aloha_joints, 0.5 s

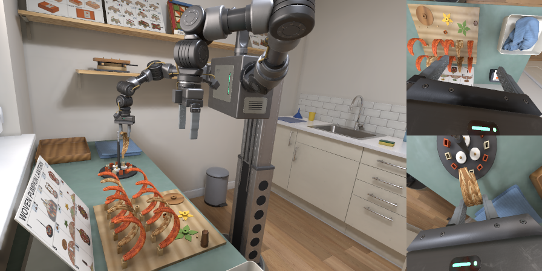R joints 93 38 -125 76 -59 10 -119, 578 -403 203, 0 -1 -100, 93 -37 1, 36. L joints 138 58 -133 118 -79 21 143, 429 431 441, 0 0 -100, 0 100 0, 110. Torso joints 878. Base. Camera 619 1059 598, -35 -90 -25, -94 34 7
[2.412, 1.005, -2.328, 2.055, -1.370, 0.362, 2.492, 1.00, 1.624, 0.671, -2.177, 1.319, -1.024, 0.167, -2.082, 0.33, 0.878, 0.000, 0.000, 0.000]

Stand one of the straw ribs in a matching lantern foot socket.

[2.412, 1.004, -2.328, 2.054, -1.370, 0.362, 2.492, 1.00, 1.599, 0.664, -2.178, 1.302, -1.004, 0.159, -2.085, 0.24, 0.877, 0.000, 0.000, 0.000]
